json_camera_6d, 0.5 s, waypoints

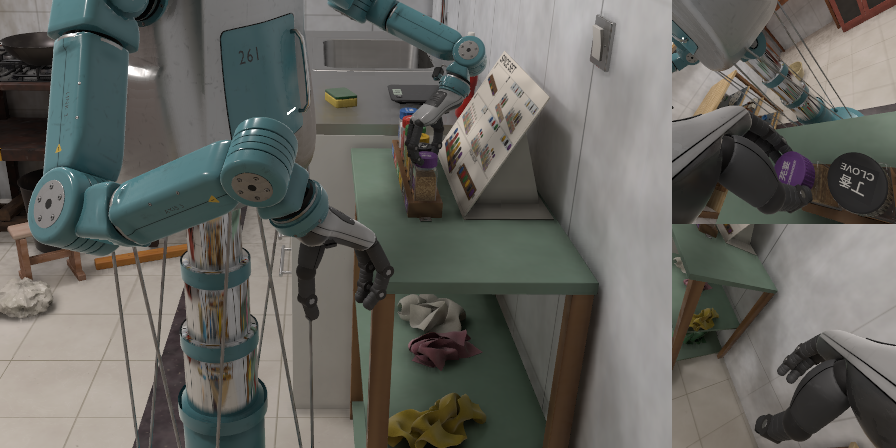R 4 90 928, -2 91 41, 86 -20 47, 54, tips 15 12 124, 21 81 126, 4 81 125. L 185 -142 1656, -1 92 40, 74 -26 62, 39, tips 17 -17 125, 20 -71 125, 4 -71 125. Base. Camera 680, 1 -91 -41
{"right": {"position": [0.004, 0.090, 0.928], "rotation": [-0.510, -0.364, 0.780, 0.860, -0.197, 0.471], "gripper": 0.054, "thumb": [0.015, 0.012, 0.124], "index": [0.021, 0.081, 0.126], "middle": [0.004, 0.081, 0.125]}, "left": {"position": [0.185, -0.142, 1.656], "rotation": [-0.668, -0.304, 0.679, 0.744, -0.260, 0.615], "gripper": 0.039, "thumb": [0.017, -0.017, 0.125], "index": [0.020, -0.071, 0.125], "middle": [0.004, -0.071, 0.125]}, "base": [0.000, 0.000, 0.000]}

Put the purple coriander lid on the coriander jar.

{"right": {"position": [0.004, 0.091, 0.928], "rotation": [-0.510, -0.364, 0.779, 0.860, -0.198, 0.470], "gripper": 0.054, "thumb": [0.015, 0.013, 0.124], "index": [0.021, 0.081, 0.126], "middle": [0.004, 0.081, 0.125]}, "left": {"position": [0.186, -0.142, 1.661], "rotation": [0.369, -0.376, 0.850, 0.929, 0.171, -0.328], "gripper": 0.024, "thumb": [0.016, -0.036, 0.122], "index": [0.020, -0.061, 0.123], "middle": [0.004, -0.066, 0.124]}, "base": [0.000, 0.000, 0.000]}
